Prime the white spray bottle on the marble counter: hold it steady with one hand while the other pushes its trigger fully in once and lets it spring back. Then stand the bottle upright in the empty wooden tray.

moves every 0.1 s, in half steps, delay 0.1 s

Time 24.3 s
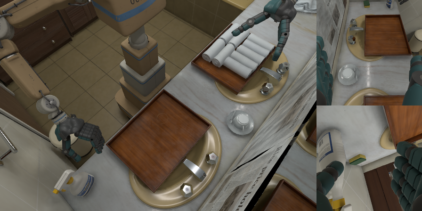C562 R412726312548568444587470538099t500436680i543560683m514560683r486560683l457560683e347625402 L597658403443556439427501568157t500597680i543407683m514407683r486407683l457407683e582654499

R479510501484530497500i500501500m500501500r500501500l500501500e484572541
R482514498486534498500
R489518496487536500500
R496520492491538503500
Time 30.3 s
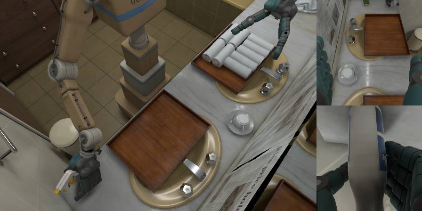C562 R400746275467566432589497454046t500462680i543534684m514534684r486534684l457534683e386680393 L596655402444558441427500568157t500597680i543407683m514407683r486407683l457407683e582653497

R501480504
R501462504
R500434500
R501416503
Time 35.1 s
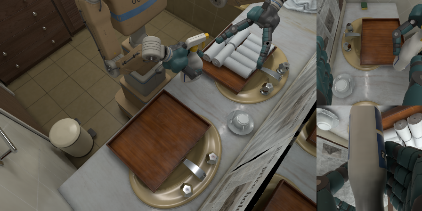C562 R537688400573565520476497597046t500462680i543534684m514534684r486534684l457534684e438704417 L578657392444558440427500568157t500597680i543407683m514407683r486407683l457407683e573661490

hold
hold
hold
R499494502
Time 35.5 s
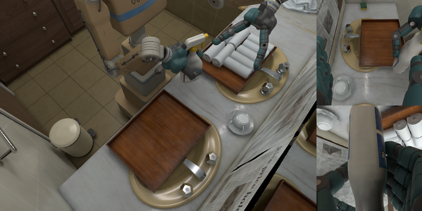C562 R537688400573565521476496597046t500462680i543534684m514534684r486534684l457534684e438704416 L575657391444558441427500568157t500597680i543407683m514407683r486407683l457407683e571663489

Rt500528491i500486496m500486496r500486496
R496494501 L497494503
R496496501
R497496501499500502500
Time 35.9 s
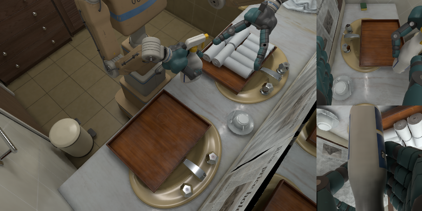C562 R537688400573565521476496597046t500462679i543534684m514534684r486534684l457534684e438704416 L575657391444558441427500569157t500597680i543407683m514407683r486407683l457407683e572662489

hold
hold
L481498500
L462498494
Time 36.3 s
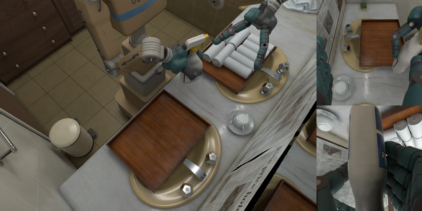C562 R537689400573566521476496597046t500462679i543534684m514534684r486534684l457534684e438704416 L575657391444558441427500568157t500597680i543407683m514407683r486407683l457407683e572662489

L453500491
L453498489
L461498491
L468496494
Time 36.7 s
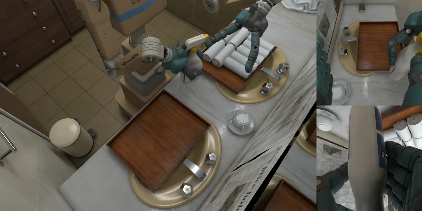C562 R537689400573566521476496597046t500462679i543534684m514534684r486534684l457534684e438704416 L566658388444558440427500568157t500597680i543407683m514407683r486407683l457407683e567666486

L470496494
L468494494
L467494491
L465494491
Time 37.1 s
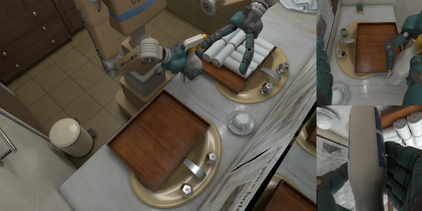C562 R536688400574563521475496597046t500463679i543534684m514534684r486534684l457534684e435704416 L561658387443558442428500570157t500596681i543407683m514407683r486407683l457407683e564668484

L461492489
L461490489
L471490493t500502499
hold
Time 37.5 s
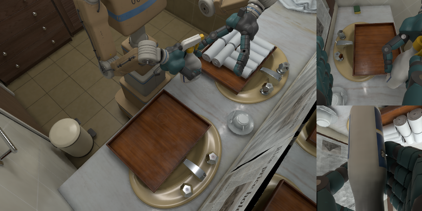C562 R535688400577560522475496597046t500463679i543534684m514534684r486534684l457534684e432704416 L556658385442558443430501572157t500595681i543407683m514407683r486407683l457407683e561668482

hold
Lt500504498
L489494496
L502494501
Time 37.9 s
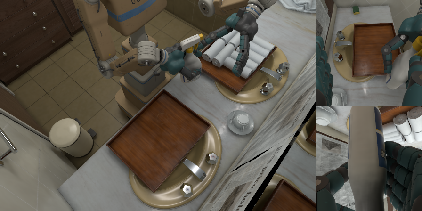C562 R536688400577559522475496597046t500463679i543534684m514534684r486534684l457534684e431704416 L556658385442558444431501572157t500595681i543407683m514407683r486407683l457407683e561668481

L520494509t500505498
L544494519
L560496524
L568496531
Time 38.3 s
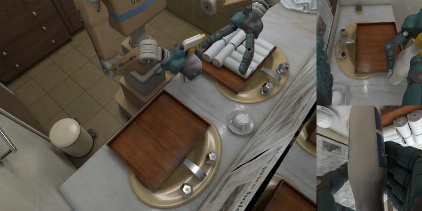C562 R536689400575563521476496597046t500463679i543534684m514534684r486534684l457534684e434704416 L563657387443558442429501570157t500598680i543407683m514407683r486407683l457407683e564667484

R498496499498502508500 L570496536t500499500
R485510487498508506500 L569494539t500498501
R476530471498514506500 L565496540
R466546455498522506500 L561496539
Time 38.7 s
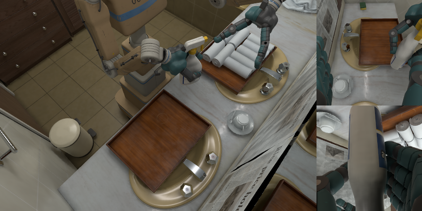C562 R536691398573566518480496598046t500463679i543534684m514534684r486534684l457534684e436704417 L579657394444557441427500569157t500598680i543407683m514407683r486407683l457407683e573663491

R462558443501526504500 L558494536
R460562441501528503500 L549494531t500499500
R459564438499528504500 L536496524
R459562440499526504500 L518498514
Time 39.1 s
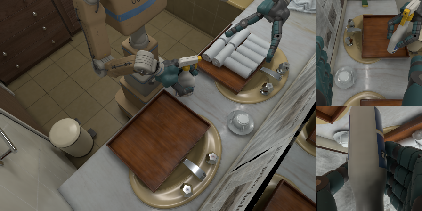C562 R528705385574567504499495600046t500463679i543534684m514534684r486534684l457534684e422706419 L591657401444557441427500569157t500597680i543407683m514407683r486407683l457407683e579658496

R459564440499526504500
R460566443499524504500
R464568448499522504500
R469566454499520504500
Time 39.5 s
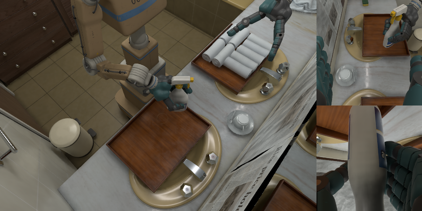C562 R522719373572569493515495599046t500463679i543534684m514534684r486534684l457534684e410706422 L592657402444557441427500569157t500596680i543407683m514407683r486407683l457407683e580657498

R473560462499516502500 L499496504
R481552475499512502500
R487542487499508502500
R493530496499506502500
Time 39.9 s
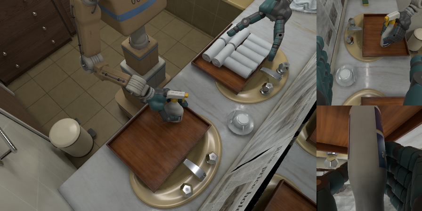C562 R516735363570569484527495596046t500463679i543534684m514534684r486534684l457534684e405706425 L592657402444558441427500568157t500596680i543407683m514407683r486407683l457407683e580657497

R494522498
R496516499499504502500
R496514499
hold
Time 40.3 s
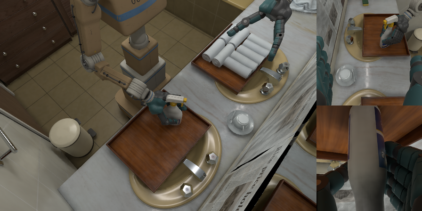C562 R515741362569570482530495595046t500463679i543534684m514534684r486534684l457534684e406707428 L592657402444558441427500568157t500596680i543407683m514407683r486407683l457407683e580657497

R495504503
hold
hold
hold
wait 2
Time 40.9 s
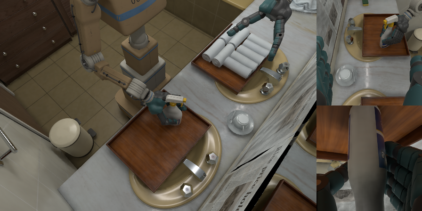C562 R515741362570569481530495595046t500463679i543534684m514534684r486534684l457534684e406707428 L592657402444558440427500568157t500596680i543407683m514407683r486407683l457407683e580657497

hold
L499498502
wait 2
L499496504
R499508502500500500500t500515497i500493499m500493499r500493499l500493499
Rt500500499i500499500m500499500r500499500l500499500
Rt500499500i500501500m500501500r500501500l500501500
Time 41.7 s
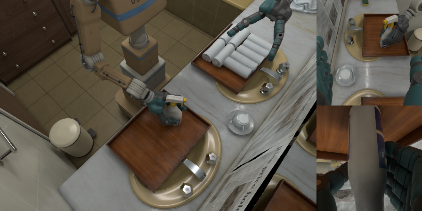C562 R515741362570569481530495595046t500462679i543534684m514534684r486534684l457534684e406707428 L592657402444558440427500568157t500596680i543407683m514407683r486407683l457407683e580657497

Rt500499500i500502500m500502500r500502500l500502500
Rt500499500i500503500m500503500r500502500l500502500
Rt500498500i500503500m500503500r500503500l500503500
R499498504t500491501i500509500m500510500r500509500l500509500
